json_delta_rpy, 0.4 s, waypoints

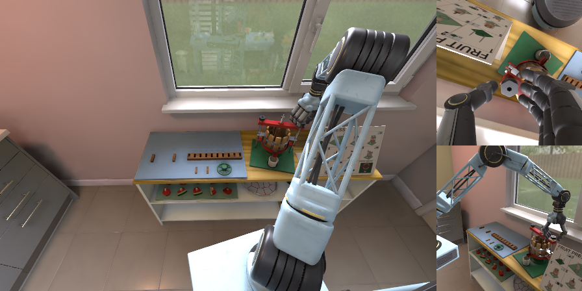R 642 -503 281, 0 0 -100, -5 100 0, 46, tips 0 -36 176, 30 33 178, 0 33 179, -30 32 178. Camera 17 180 919, 66 -19 -72, -28 -96 0

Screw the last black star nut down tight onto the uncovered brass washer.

{"arm": {"position": {"x": 0.6, "y": 0.7, "z": 0.1}, "rotation": {"roll": -0.1, "pitch": 0.0, "yaw": -0.9}, "grip": 0.26, "thumb": {"thumb_x": 0.0, "thumb_y": 4.0, "thumb_z": 0.0}, "index": {"index_x": 0.0, "index_y": -4.0, "index_z": 0.0}, "middle": {"middle_x": 0.0, "middle_y": -4.0, "middle_z": 0.0}, "ring": {"ring_x": 0.0, "ring_y": -2.0, "ring_z": 1.0}}}
